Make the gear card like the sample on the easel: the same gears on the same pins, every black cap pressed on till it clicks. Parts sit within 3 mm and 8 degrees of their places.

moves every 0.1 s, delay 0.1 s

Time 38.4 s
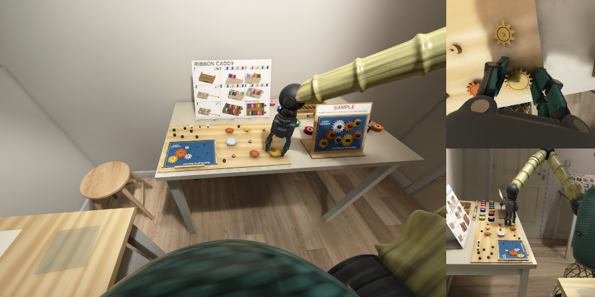C545 R559617370501600499590499455054e635493306

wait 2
R500491500
R498483499
R487485498500502500500
R475492498500503500500e482490510
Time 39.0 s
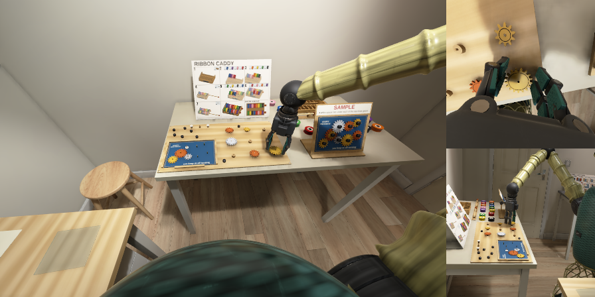C545 R558613370500600500589499455054e633491304

R463498498499504500500e472488518
R456500497499506500500e464486522
R452500496500506500500e460486522
R451499496500506501500e460486520
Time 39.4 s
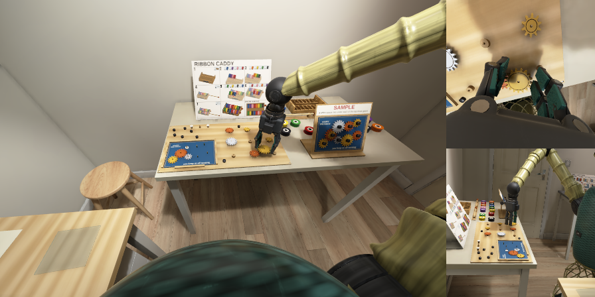C545 R544612369502600499586498449054e622486310

R452500496500506501500e459488518
R452500497500506501500e459490517
R452500497500506501500e458491515
R452500496500506501500e458492514
